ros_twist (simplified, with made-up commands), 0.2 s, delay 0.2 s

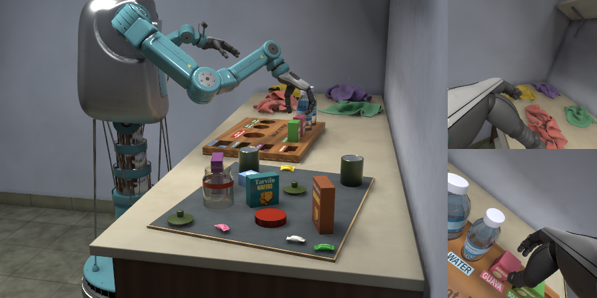R 608 -200 116, 1 3 -100, 90 -43 0, 46, tips 15 16 125, 24 77 126, 7 77 125. L 429 431 246, 71 -41 -57, -50 -86 0, 96, tips 15 12 123, 21 -106 124, 4 -106 125. Base. Camera 245 -1906 484, 6 96 -28, 100 -7 -2

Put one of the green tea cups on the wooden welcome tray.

right_twist: {linear: {x: -0.115, y: -0.190, z: -0.006}, angular: {x: 0.01, y: -0.02, z: -0.08}}
right_gripper: {position: 0.073}
right_thumb: {thumb_x: 0.000, thumb_y: 0.000, thumb_z: 0.000}
right_index: {index_x: 0.000, index_y: 0.000, index_z: 0.000}
right_middle: {middle_x: 0.000, middle_y: 0.000, middle_z: 0.000}
left_twist: {linear: {x: 0.000, y: 0.000, z: 0.000}, angular: {x: 0.00, y: 0.00, z: 0.00}}
left_gripper: {position: 0.096}
left_thumb: {thumb_x: 0.000, thumb_y: 0.000, thumb_z: 0.000}
left_index: {index_x: 0.000, index_y: 0.000, index_z: 0.000}
left_middle: {middle_x: 0.000, middle_y: 0.000, middle_z: 0.000}
cmd_vel: {linear: {x: 0.000, y: 0.000}, angular: {z: 0.00}}
